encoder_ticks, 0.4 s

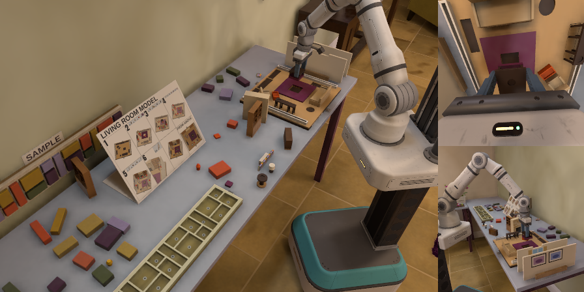R joints 73 41 100 0 39 -30, 217 -532 112, 0 0 -100, 69 72 0, 59. Torso joints 572. Base. Camera 831 1014 1102, -11 -73 -68, -99 13 1
2884,2519,3181,2045,2493,1711,59,572,0,0,2048

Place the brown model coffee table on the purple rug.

2885,2518,3183,2044,2492,1710,56,572,-23,1,2070
